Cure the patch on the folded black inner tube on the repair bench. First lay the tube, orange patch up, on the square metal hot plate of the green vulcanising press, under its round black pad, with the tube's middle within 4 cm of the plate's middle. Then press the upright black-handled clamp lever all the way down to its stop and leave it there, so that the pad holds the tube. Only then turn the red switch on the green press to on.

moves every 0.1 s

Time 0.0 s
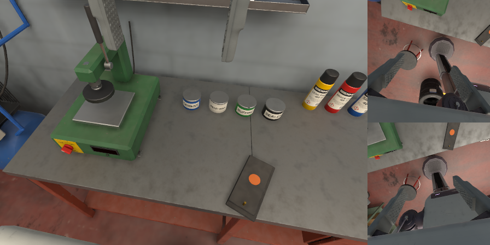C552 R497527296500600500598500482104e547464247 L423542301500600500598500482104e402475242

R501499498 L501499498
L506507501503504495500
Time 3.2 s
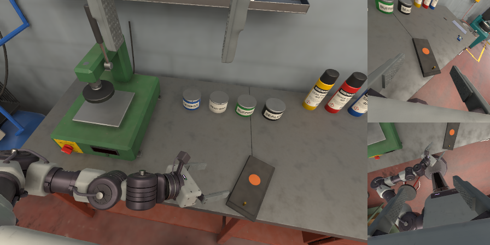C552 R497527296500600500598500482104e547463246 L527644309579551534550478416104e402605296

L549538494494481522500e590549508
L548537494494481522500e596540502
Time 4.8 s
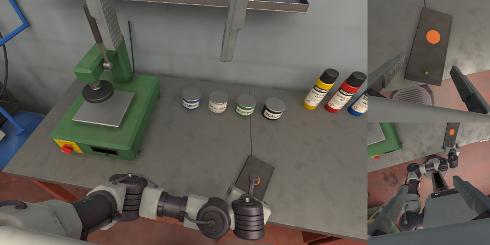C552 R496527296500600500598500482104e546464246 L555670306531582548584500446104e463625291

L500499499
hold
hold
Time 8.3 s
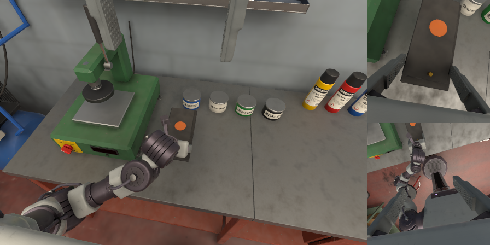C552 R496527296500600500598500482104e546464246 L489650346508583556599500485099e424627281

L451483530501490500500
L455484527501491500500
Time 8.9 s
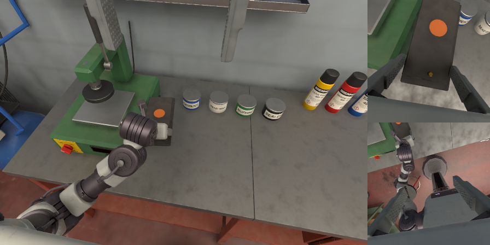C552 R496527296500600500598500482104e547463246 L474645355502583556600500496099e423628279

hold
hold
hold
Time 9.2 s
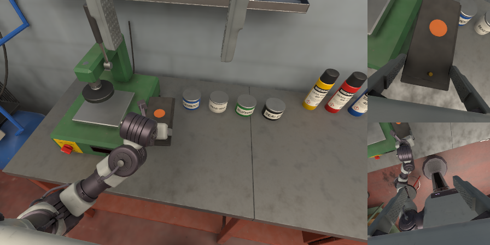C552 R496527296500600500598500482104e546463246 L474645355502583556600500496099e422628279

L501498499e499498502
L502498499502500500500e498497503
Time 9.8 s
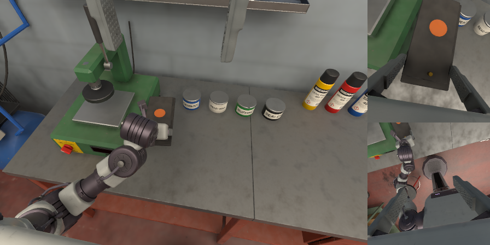C552 R496527296500600500598500482104e546463246 L474645355502582557600500496099e422627280

L461498522500492499500
L452499526501490499500
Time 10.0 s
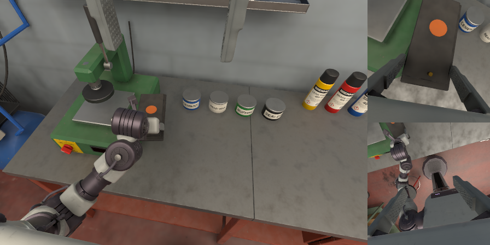C552 R496527296500600500598500482104e546463246 L464645361500583556600499502099e424629278

L451499525501490500500
L453498522501491501500
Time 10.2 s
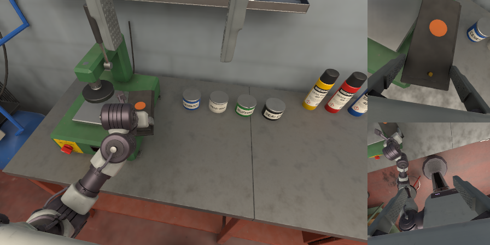C552 R496527296500600500598500482104e546463246 L454645366496583556600499509099e426630276

L455498519501491501500
L456498517501491501500
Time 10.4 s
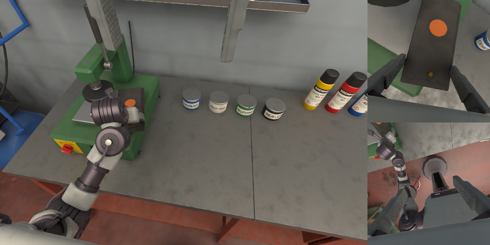C552 R496527296500600500598500482104e547463246 L445645370492583555599499516099e428630277

L457498516501492501500
L458498515501492501500
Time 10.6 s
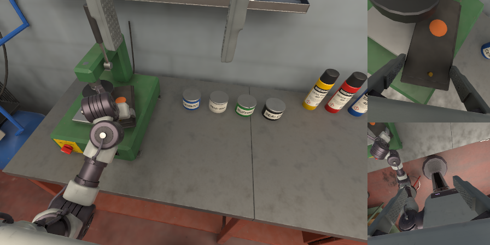C552 R496527296500600500598500482104e547463246 L436645373489583555598499521099e430631278

L459498515501492501500
L462499513501493501500
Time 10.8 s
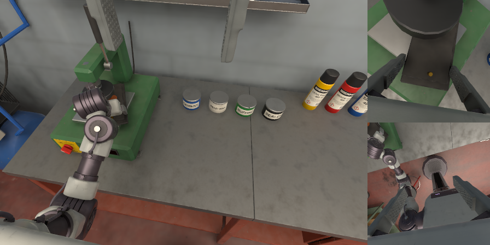C552 R496527296500600500598500482104e547463246 L427645377486583554596499526099e431630280

L469502511501494501500
L481505506
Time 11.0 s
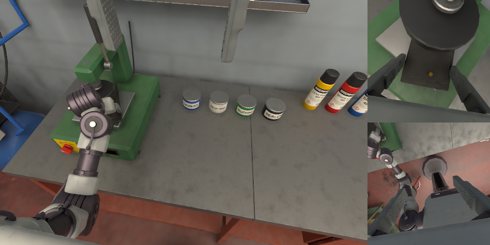C552 R496527296500600500598500482104e547463246 L421646379483583553595500530099e433630281

L494506501
L501505499
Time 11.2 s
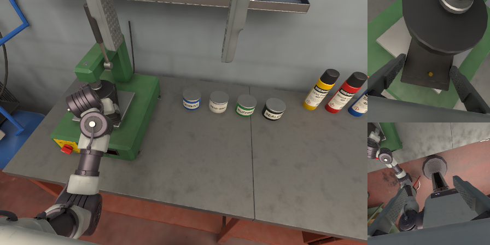C552 R497527296500600500598500482104e547463246 L420648379483583554595500530099e435630281

L501502499
hold
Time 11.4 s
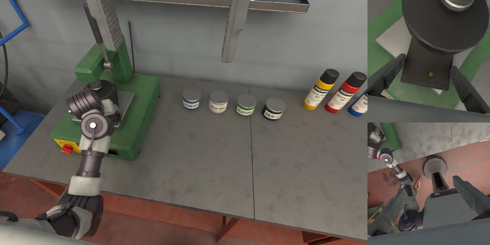C552 R496527296500600500598500482104e547463246 L420649379483582554595500530099e435630281

hold
hold
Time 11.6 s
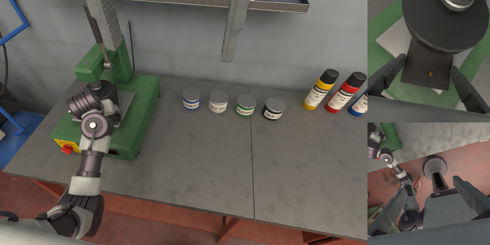C552 R496527296500600500598500482104e547463246 L420649379483582554595500530099e436630281

hold
hold
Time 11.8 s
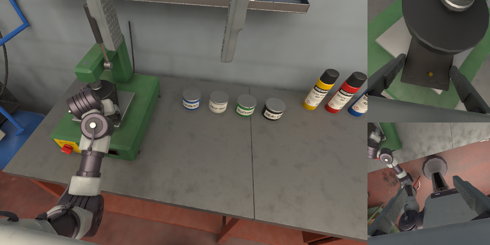C552 R496527296500600500598500482104e547463246 L420649379483582554595500530099e436630281

L501498499501500500500
hold
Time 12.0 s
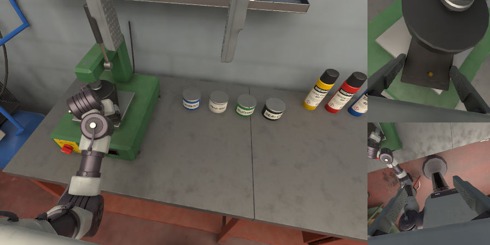C552 R496527296500600500598500482104e547463246 L420649379483582555595500530099e436630281

hold
hold
L501499499500500500514
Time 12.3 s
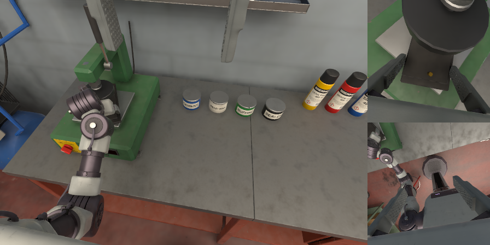C552 R496527296500600500598500482104e547463246 L420649379483582554595500530099e436630281

hold
hold
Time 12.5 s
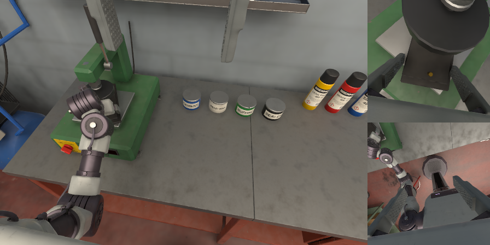C552 R496527296500600500598500482104e547463246 L420649379483582554595500530104e436630281

hold
L502495497
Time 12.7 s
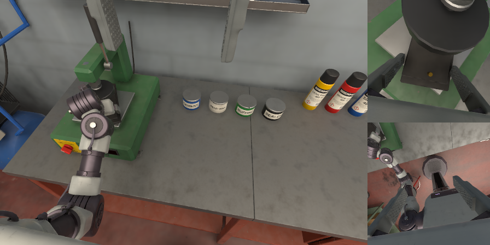C552 R496527296500600500598500482104e547463246 L420649379483582554595500530104e436630281

L503486492
L506475483500499500460
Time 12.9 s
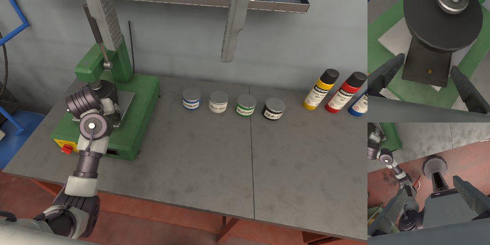C552 R496527296500600500598500482104e547463246 L421646378483582554595500530104e433630280

L510465470501499500460
L514457469502500500460
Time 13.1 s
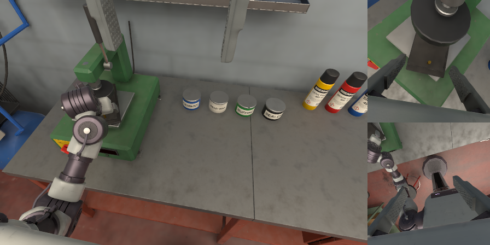C552 R496527296500600500598500482104e547463246 L423637371482581555595500531094e423628278

L513448489506501501462
L511441512509501503500
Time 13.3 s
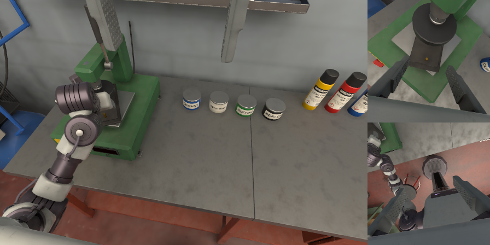C552 R496527296500600500598500482104e547464247 L426626371481578560595500530076e415624281

L511439526510500504500
R503500501 L510440530510500503500
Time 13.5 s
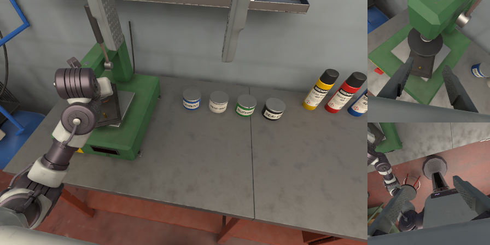C552 R497527296500600500598500482104e547463247 L428614377479573565595500531060e412618288

L509439530511500503500
L509438528512501503500
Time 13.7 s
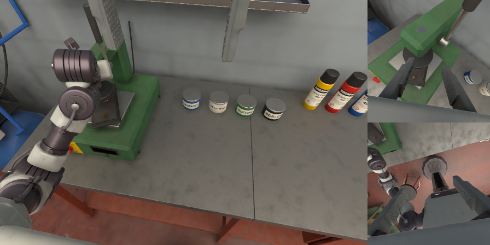C552 R497527296500600500598500482104e547463246 L429601383477567570595500531060e411613295

L508438526512501503500
L508440527511501503480
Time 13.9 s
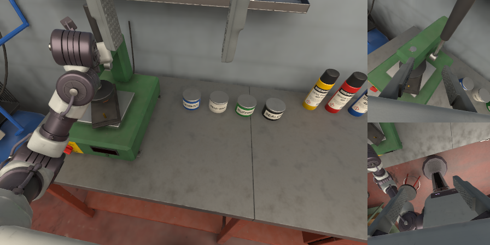C552 R496527296500600500598500482104e547463246 L430592387476562575595500530060e413607302

L506444531510500503500
L504455533509500503500
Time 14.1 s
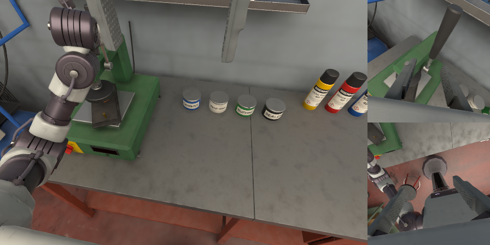C552 R497527296500600500598500482104e547463246 L431580394475557579595500530052e415601309

L498472533
L494488532503501501500
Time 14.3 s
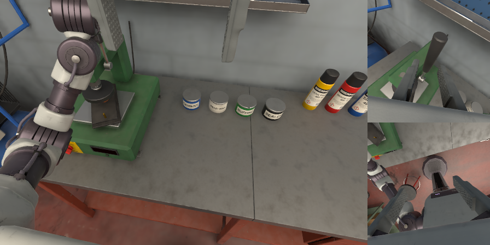C552 R497527296500600500598500482104e547463246 L430573403474553581595500530040e418598313

L491496531
L492499525501500500500
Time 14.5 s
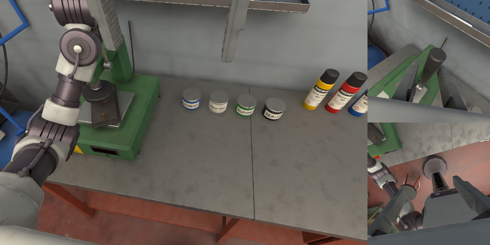C552 R496527296500600500598500482104e547463246 L429573408475552581595500530040e423597315

L496500512
hold
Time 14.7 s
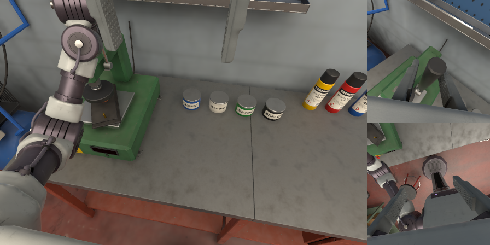C552 R496527295500600500598500482104e547463246 L428573412475552581595500530040e425596316

L501500498
hold
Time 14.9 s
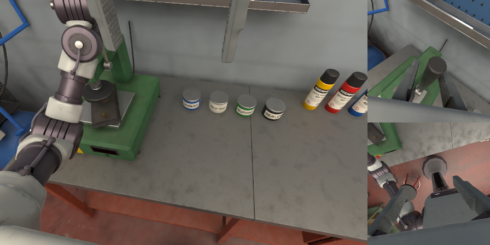C552 R496527295500600500598500482104e547463246 L428573412474552582595500530040e425597316

L501499499500500500474
L501499498501500500500
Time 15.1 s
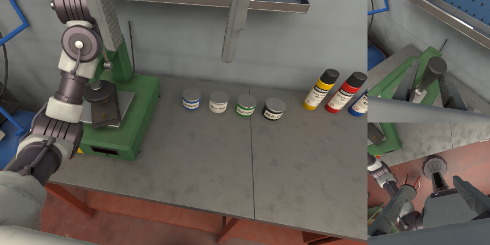C552 R497527295500600500598500482104e547463246 L428573412474552582595500530037e425597316

L502498496
L501497490505500500500
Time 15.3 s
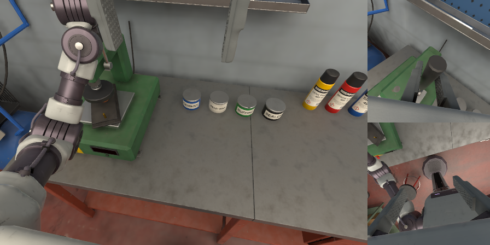C552 R496527295500600500598500482104e547463246 L428573411474551582595499530022e424597316

L499496482511500498500
L497499473516501495500
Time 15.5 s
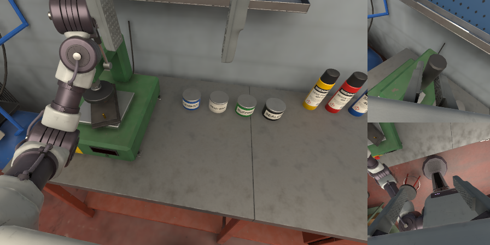C552 R496527295500600500598500482104e547463245 L428572409475545585595497530022e422600312

L495501464520501493500
L495505461521500493491
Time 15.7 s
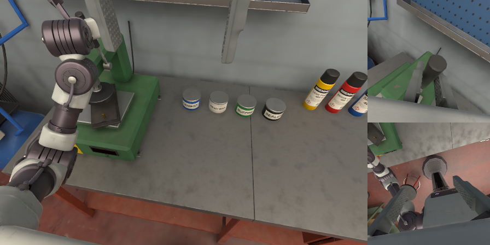C552 R496527295500600500598500482104e547463245 L426572400478530593596487527022e419608305

L495508463522500492500e512549448
L495512466521500492500e526551442
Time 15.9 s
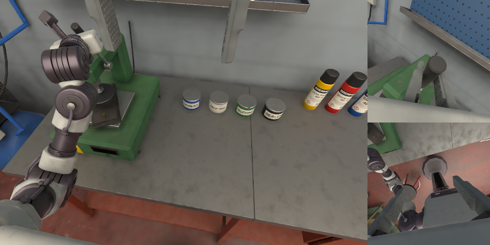C552 R496527295500600500598500482104e547463246 L426574394480516597595479523021e419617295

L495515467521500492500e520545435
L495519469521501492500e503532433
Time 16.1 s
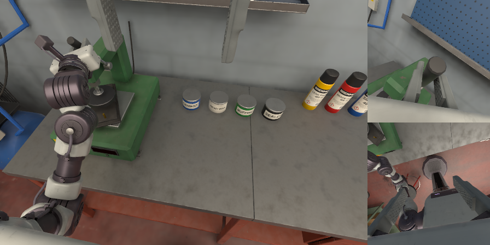C552 R496527296500600500598500482104e546463246 L424577388480501598594471519021e423627281

L495522471521502493500
L495525473521503493500
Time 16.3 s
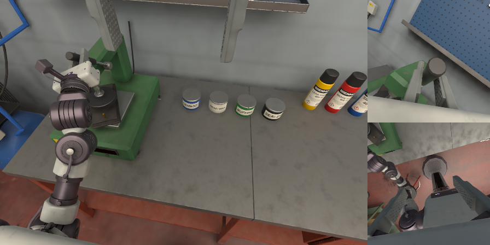C552 R496527296500600500598500482104e546463246 L423580384481489598593466514021e423632268

L496526476521503493500
L496527480519502494500
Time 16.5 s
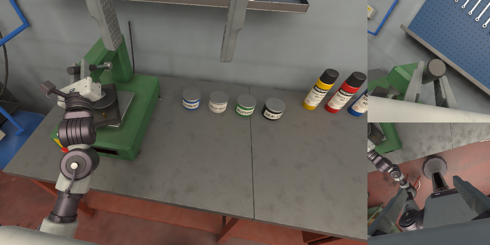C552 R496527296500600500598500482104e546464247 L423586378482471594592460505021e424634257

L497527483518502494500
L498523487514502495500
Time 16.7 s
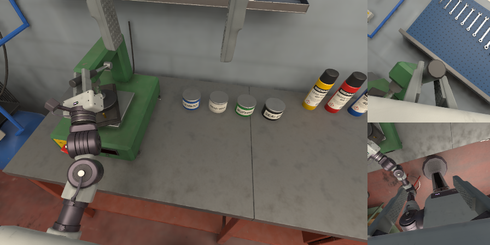C552 R496527296500600500598500482104e546464246 L422591375482459590590457498021e426636251

L499519491511502496500
L499515494508502497500
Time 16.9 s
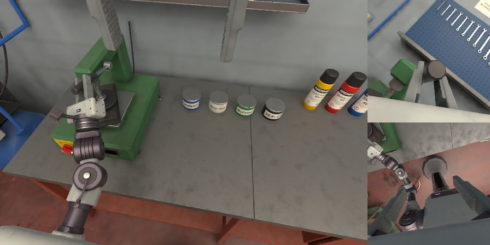C552 R496527296500600500598500482104e546464247 L422594374482453586589456494021e428636249

L499514495507502497500
L499512496506501498500
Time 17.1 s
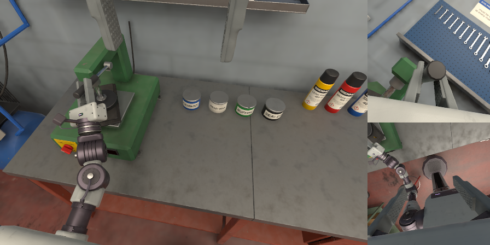C552 R496527296500600500598500482104e546464247 L422596373482448584589455491021e430637249

L499510496504501498500
L500510497503501499500
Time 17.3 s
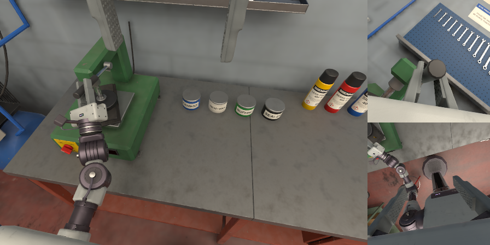C552 R496527296500600500598500482104e546464247 L421596373481446582589455491022e430637251

L500511497
hold
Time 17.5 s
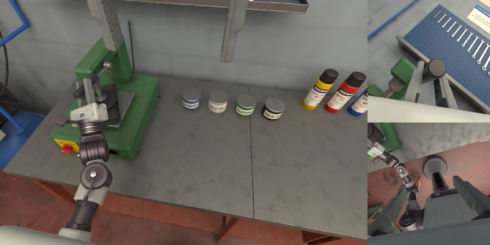C552 R496527296500600500598500482104e546464247 L422596373481445582589455491022e431637251

hold
hold
L500510498498502499515
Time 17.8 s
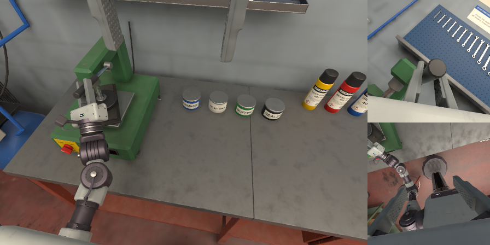C552 R496527296500600500598500482104e546464247 L422596373481445581589455491022e431637251

L500510496497502499538
L502513481498502500500
